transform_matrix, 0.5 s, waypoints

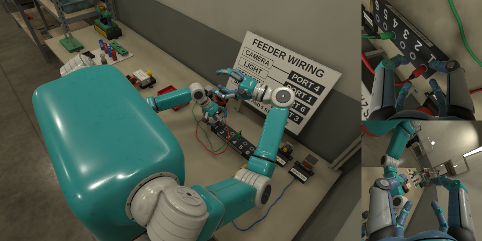R 430 34 416, -39 92 -7, 87 39 31, 72, tips 0 -47 123, 38 0 123, 0 38 123, -38 0 123. L 549 103 58, 40 -43 -81, -90 -2 -44, 56, tips 0 29 122, 40 0 123, 0 -41 123, -32 0 123. Base. Camera -38 -397 902, 38 54 -75, 82 -57 1
right matrix: -0.311 0.866 -0.391 0.430 -0.058 0.393 0.918 0.034 0.949 0.308 -0.072 0.416; gripper: 0.072; thumb: 0.000 -0.047 0.123; index: 0.038 0.000 0.123; middle: 0.000 0.038 0.123; ring: -0.038 0.000 0.123
left matrix: -0.176 -0.899 0.402 0.549 -0.903 -0.015 -0.430 0.103 0.393 -0.439 -0.808 0.058; gripper: 0.056; thumb: 0.000 0.029 0.122; index: 0.040 0.000 0.123; middle: 0.000 -0.041 0.123; ring: -0.032 0.000 0.123
base: 0.000 0.000 0.000

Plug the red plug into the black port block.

right matrix: -0.310 0.867 -0.391 0.430 -0.057 0.393 0.918 0.034 0.949 0.307 -0.073 0.416; gripper: 0.041; thumb: 0.000 -0.031 0.123; index: 0.025 0.000 0.123; middle: 0.000 0.025 0.123; ring: -0.025 0.000 0.123
left matrix: -0.180 -0.898 0.401 0.535 -0.900 -0.014 -0.435 0.117 0.397 -0.440 -0.806 0.085; gripper: 0.058; thumb: 0.000 0.037 0.123; index: 0.034 0.000 0.123; middle: 0.000 -0.035 0.123; ring: -0.035 0.000 0.123
